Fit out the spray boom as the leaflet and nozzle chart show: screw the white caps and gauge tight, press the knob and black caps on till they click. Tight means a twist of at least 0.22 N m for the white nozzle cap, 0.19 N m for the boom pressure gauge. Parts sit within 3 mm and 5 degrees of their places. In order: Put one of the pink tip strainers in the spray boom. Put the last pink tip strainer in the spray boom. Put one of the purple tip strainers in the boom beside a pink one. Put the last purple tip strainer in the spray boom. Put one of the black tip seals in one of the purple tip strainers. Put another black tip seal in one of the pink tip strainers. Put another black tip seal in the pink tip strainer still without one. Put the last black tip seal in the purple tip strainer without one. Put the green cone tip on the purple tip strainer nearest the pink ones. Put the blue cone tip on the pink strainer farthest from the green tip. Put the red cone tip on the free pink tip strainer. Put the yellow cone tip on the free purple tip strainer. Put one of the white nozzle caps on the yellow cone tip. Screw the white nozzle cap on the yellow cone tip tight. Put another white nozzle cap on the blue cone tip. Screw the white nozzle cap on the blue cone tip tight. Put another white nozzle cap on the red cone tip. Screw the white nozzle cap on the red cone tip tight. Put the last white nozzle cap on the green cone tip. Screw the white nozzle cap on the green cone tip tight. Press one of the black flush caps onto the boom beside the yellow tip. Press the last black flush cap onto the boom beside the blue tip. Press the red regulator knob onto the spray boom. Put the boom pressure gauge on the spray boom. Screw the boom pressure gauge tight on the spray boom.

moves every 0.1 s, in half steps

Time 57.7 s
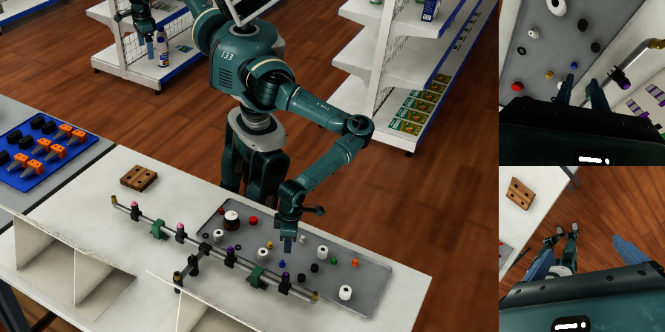C540 R403729686500600500457500590110e427680756 L532794504500600500491500400031e583724554

L509536589501462502500e530514560
L509540589500464500500e525494549
L507542587500464500500e521464534
L509542587502464501500e516446521
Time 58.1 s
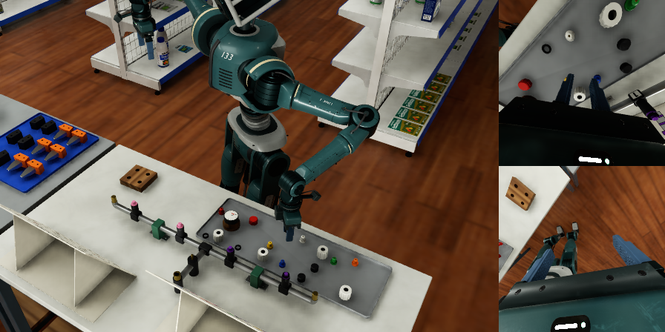C540 R403729686500600500457500590110e427680756 L534802522500600499518499402031e589722565

L508544585502464501500e508442506
L508548585500464500500e498450494
L507546575500464500500e497464488
L507542558501462502500e496486491
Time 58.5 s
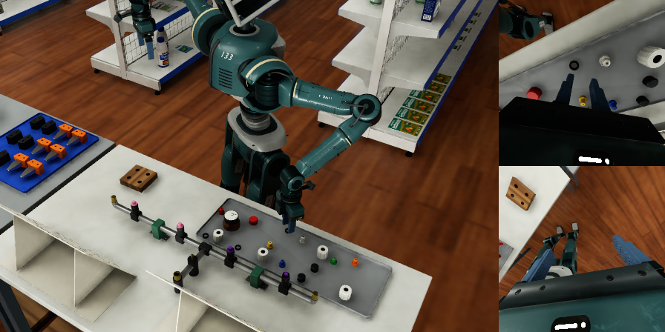C540 R403729686500600500457500590110e427680757 L535812539500600500544500410031e589712565

L504532538501466502500e496498491
L502522522502474499500e497502490
L501512510502484499500e498502492
Le499500496
